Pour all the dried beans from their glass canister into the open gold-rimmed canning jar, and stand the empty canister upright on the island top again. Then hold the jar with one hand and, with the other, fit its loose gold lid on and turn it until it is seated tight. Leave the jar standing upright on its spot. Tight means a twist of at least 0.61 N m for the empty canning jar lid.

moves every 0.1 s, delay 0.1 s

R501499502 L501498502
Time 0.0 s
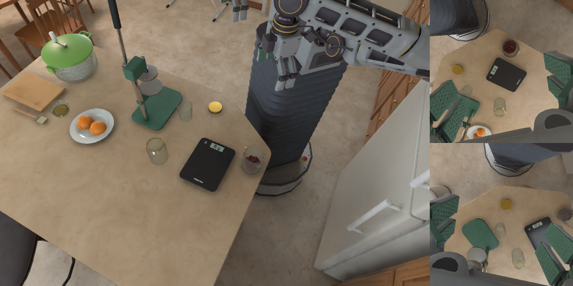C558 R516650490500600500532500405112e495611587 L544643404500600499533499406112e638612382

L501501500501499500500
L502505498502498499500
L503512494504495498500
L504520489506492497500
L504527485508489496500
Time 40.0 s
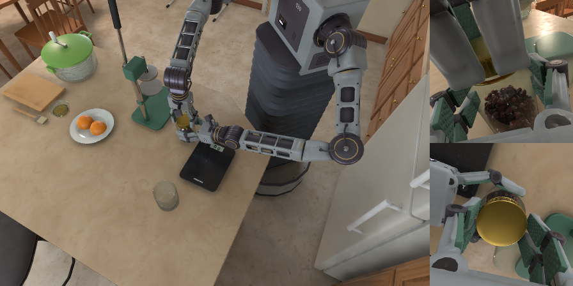C558 R469730428501600501408501539065e497654523 L470743429411524539540499592078e612699376

R501499503501540500500
R501500503501540500500
R501499502501540500500
R501500503501540500500
R501500502501541500500
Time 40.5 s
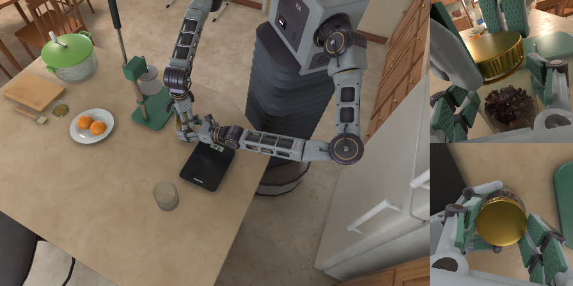C558 R469730428502600500460501592065e498651523 L469743429411525539540499592078e612699376

R501500502501541500500
R501500502501541500500
R501500503501537500500
R501500503501530500500
R501500503501524500500
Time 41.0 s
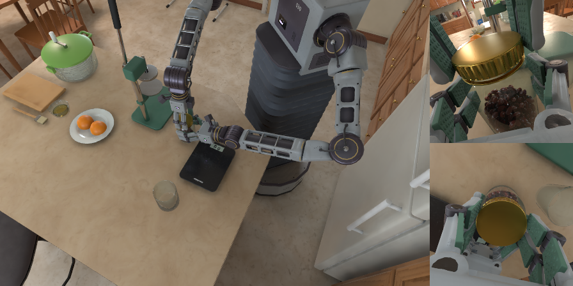C558 R469730428501600499531500595065e498650523 L470743429411525539540499592078e612699376

R501500503501519500500
R501500503501515500500
R501500503501513500500e505501495
R501500503500512500500
R501500502500512500500
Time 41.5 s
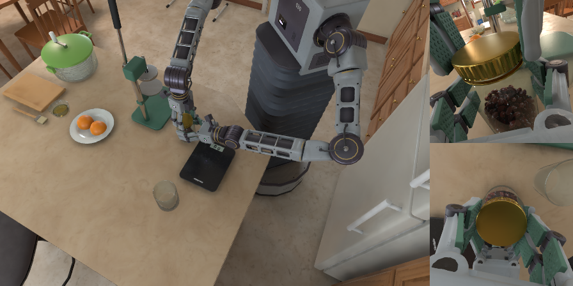C558 R469730428501600499559500581065e498648523 L470743429411524539540499592078e612699376

R501500502501512500500
R501500502501512500500
R501500502500513500500
R500500502500513500500
R500500502500511500500
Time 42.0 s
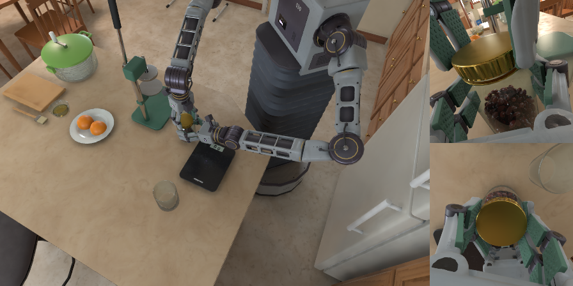C558 R469730428501600499574500567065e499647523 L470743429412525540541499591078e611696374

R500500502500509500500
R501498502500500500500 L501497502500500500500
R501498502500497500500
hold
hold
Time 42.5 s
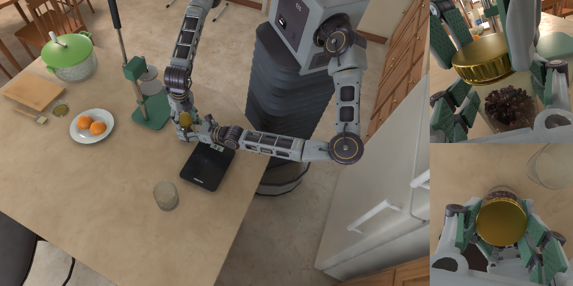C558 R469730427501600499578500563065e499647523 L470743429412525540541499591078e611696374

hold
hold
hold
hold
hold
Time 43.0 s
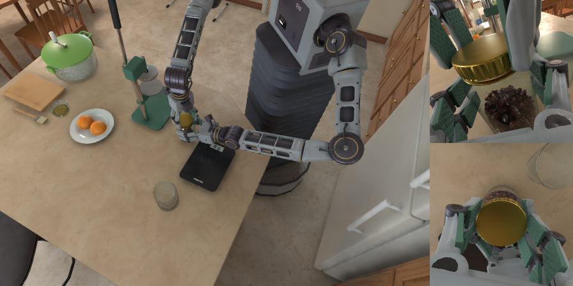C558 R469730427501600499578500563065e499647522 L470743429412525540541499591078e611696374

hold
hold
hold
hold
hold
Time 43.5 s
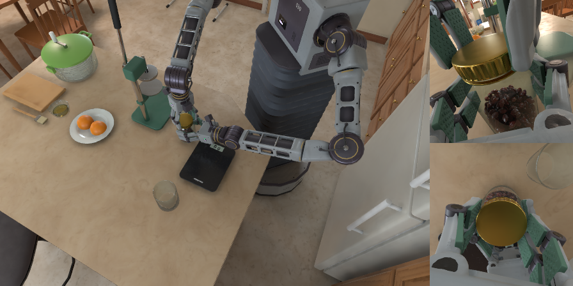C558 R469730427501600499578500563065e499647522 L470743429412525540541499591078e611696374

hold
hold
hold
hold
hold
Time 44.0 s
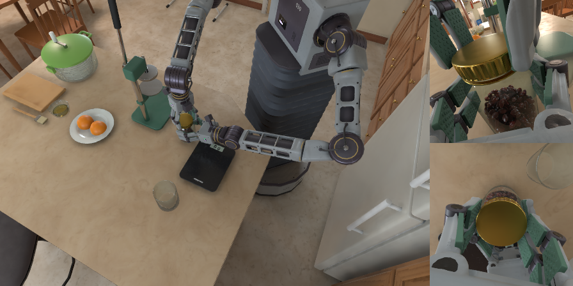C558 R469730427501600499578500563065e499647522 L470743429412525540541499591078e611696374

hold
hold
hold
hold
hold
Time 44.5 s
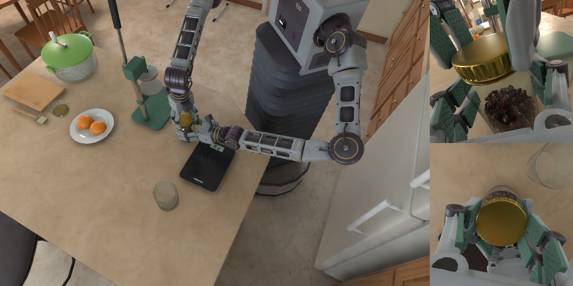C558 R469730427501600499578500563065e499647522 L470743429412525540541499591078e611696374

hold
hold
hold
hold
hold
